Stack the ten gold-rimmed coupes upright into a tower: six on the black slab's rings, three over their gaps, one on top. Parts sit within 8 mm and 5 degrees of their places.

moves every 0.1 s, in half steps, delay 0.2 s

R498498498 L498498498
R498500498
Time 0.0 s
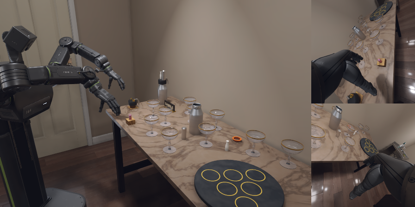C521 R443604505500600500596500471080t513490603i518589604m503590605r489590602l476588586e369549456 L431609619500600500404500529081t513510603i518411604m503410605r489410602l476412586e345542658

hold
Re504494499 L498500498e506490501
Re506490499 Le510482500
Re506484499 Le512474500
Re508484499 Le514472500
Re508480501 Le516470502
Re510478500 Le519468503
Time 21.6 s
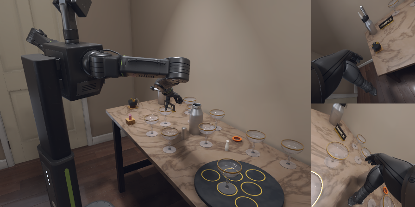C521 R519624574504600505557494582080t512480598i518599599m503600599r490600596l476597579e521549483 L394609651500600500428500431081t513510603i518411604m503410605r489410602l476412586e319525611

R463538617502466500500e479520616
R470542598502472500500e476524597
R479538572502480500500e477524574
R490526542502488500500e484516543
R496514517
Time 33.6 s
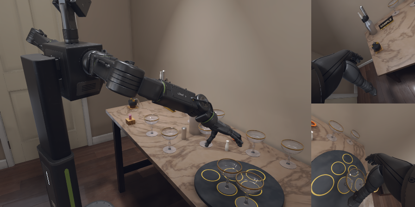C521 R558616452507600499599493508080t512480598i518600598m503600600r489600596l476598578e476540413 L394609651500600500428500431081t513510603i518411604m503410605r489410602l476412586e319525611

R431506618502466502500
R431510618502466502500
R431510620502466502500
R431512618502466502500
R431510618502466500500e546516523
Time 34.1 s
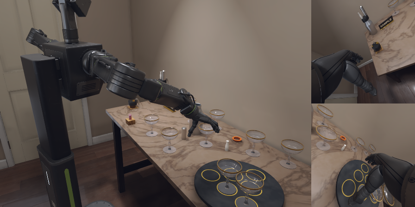C521 R545617476506600501595494530080t512480598i518600598m503600600r489600596l477597579e479542414 L394609651500600500428500431081t513510603i518411604m503410605r489410602l476412586e319525611

R431512616502466500500e549518531
R433512615502466500500e559520542
R433512615500466502500e568518548
R432512613500468502500
R432512613502468502500
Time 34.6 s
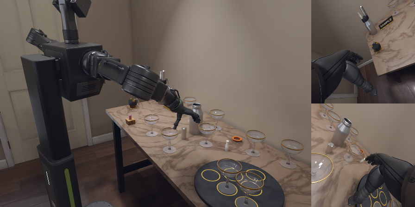C521 R530620502506600503584493553080t512480598i518600598m503600600r489600596l477597579e491546421 L394609651500600500428500431081t513510603i518411604m503410605r489410602l476412586e319525611

R432512613502468500500
R430514614502466500500
R430514614502466500500
R430512614502466502500e569516611
R428512612500466502500e562516618
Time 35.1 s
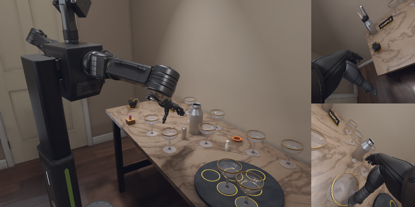C521 R514623530505600505567493574080t512480598i518600598m503600600r489600596l477597579e508550439 L395609651500600500428500431081t513510603i518411604m503410605r489410602l476412586e319525611

R428514610500468500500
R427518608502468500500
R427524604502468500500
R428530596502470502500e518530619
R437532578502474502500
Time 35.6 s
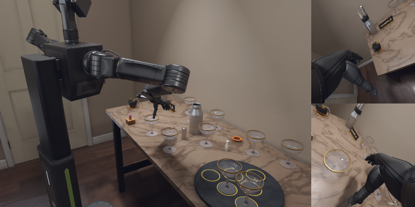C521 R500627552504600505549494587080t512480598i518600598m503600600r489600596l477597579e519556466 L394609651500600500428500431081t513510603i518411604m503410605r489410602l476412586e319525611

R452530558502480502500
R471522533
R486512516
R496504503500498500500
R500500498
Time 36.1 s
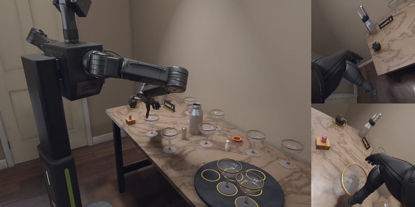C521 R490633564502600506537493593080t512480598i518600598m503600600r489600596l477597579e520561482 L394609651500600500428500431081t513510603i518411604m503410605r489410602l476412586e319525611

hold
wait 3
R501500496
hold
R501500496
hold
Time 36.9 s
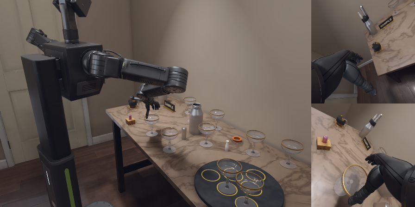C521 R490633564502600506536494593080t512480598i518600598m503600600r489600596l477597579e520561482 L394609651500600500428500431081t513510603i518411604m503410605r489410602l476412586e319525611

hold
hold
R499514496
R499528496
R500538498
R500536498
